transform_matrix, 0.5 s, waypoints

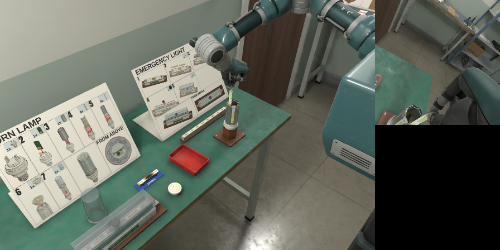R 502 -95 259, 0 -12 -99, -15 -98 11, 0, tips 15 39 124, 17 52 126, 6 44 65, -10 42 58, -22 41 52. Base. Camera -30 674 874, 53 -54 -66, -72 -70 0
matrix: 0.989 -0.149 0.003 0.502 -0.147 -0.982 -0.115 -0.095 0.020 0.113 -0.993 0.259; gripper: 0.000; thumb: 0.015 0.039 0.124; index: 0.017 0.052 0.126; middle: 0.006 0.044 0.065; ring: -0.010 0.042 0.058; little: -0.022 0.041 0.052
base: 0.000 0.000 0.000

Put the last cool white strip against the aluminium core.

matrix: 0.989 -0.149 0.004 0.502 -0.148 -0.982 -0.114 -0.097 0.021 0.112 -0.994 0.249; thumb: 0.016 0.046 0.122; index: 0.017 0.045 0.123; ring: -0.010 0.041 0.058; little: -0.021 0.041 0.053
base: 0.000 0.000 -0.001
